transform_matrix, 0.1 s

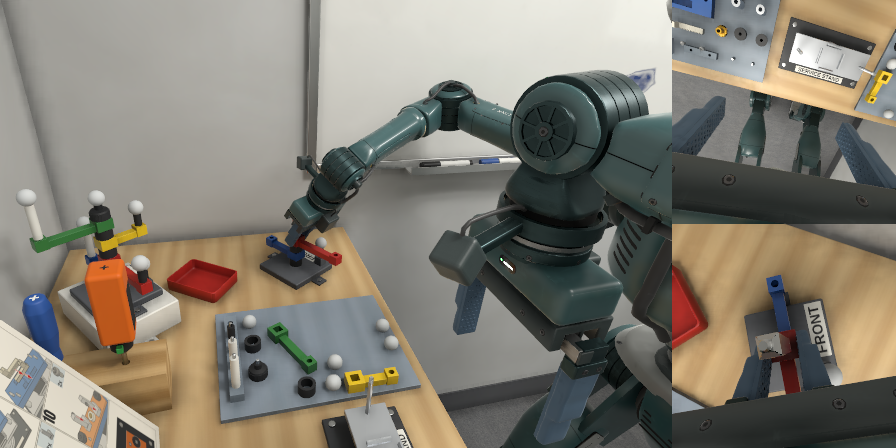R 461 -493 81, 28 -44 -86, -84 -54 0, 25. L 414 78 271, 0 0 -100, 0 -100 0, 110. Base. Camera 645 306 555, -28 -84 -47, -96 29 5
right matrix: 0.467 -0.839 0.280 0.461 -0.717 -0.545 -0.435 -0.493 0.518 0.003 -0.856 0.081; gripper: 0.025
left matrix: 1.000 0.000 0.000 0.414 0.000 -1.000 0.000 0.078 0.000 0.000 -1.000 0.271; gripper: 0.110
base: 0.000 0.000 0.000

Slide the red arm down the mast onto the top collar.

right matrix: 0.468 -0.838 0.280 0.462 -0.718 -0.545 -0.433 -0.493 0.516 0.002 -0.857 0.079; gripper: 0.000
